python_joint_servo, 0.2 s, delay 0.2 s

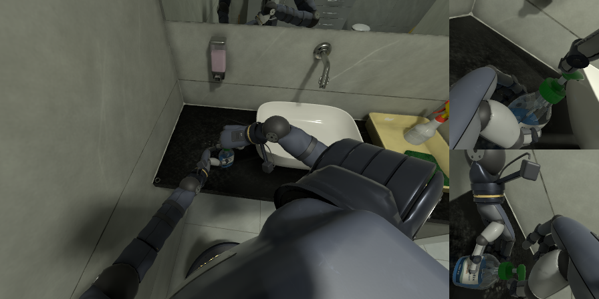R joints -24 42 11 135 50 -58 -43, 403 -287 939, 42 -19 -89, 55 83 9, 33, tips 15 14 124, 15 79 125, 6 44 74, -10 40 66, -21 40 59. L joints 28 -7 -70 58 37 -4 64, 437 -299 832, -19 -91 -37, -98 21 -1, 38, tips 16 -18 125, 21 -71 126, 4 -72 125, -13 -72 121, -27 -71 109. Torso joints 764. Camera 107 -44 1464, 46 -35 -82, -61 -79 0
right.servo_j([-0.410, 0.736, 0.193, 2.354, 0.867, -1.008, -0.743])
right.gripper.move(0.033)
right.move_thumb(0.015, 0.014, 0.124)
right.move_index(0.015, 0.079, 0.125)
right.move_middle(0.006, 0.044, 0.074)
right.move_ring(-0.010, 0.040, 0.066)
right.move_little(-0.021, 0.040, 0.059)
left.servo_j([0.485, -0.129, -1.219, 1.018, 0.638, -0.065, 1.110])
left.gripper.move(0.038)
left.move_thumb(0.016, -0.018, 0.125)
left.move_index(0.021, -0.071, 0.126)
left.move_middle(0.004, -0.072, 0.125)
left.move_ring(-0.013, -0.072, 0.121)
left.move_little(-0.027, -0.071, 0.109)
torso.move(0.764)

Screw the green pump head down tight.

right.servo_j([-0.256, 0.856, 0.222, 2.146, 1.268, -1.149, -0.738])
right.move_thumb(0.014, 0.014, 0.124)
right.move_little(-0.021, 0.040, 0.058)
left.servo_j([0.487, -0.130, -1.224, 1.011, 0.641, -0.063, 1.112])
left.gripper.move(0.023)
left.move_thumb(0.016, -0.042, 0.119)
left.move_index(0.020, -0.057, 0.122)
left.move_middle(0.004, -0.066, 0.123)
left.move_ring(-0.013, -0.069, 0.121)
left.move_little(-0.027, -0.072, 0.109)
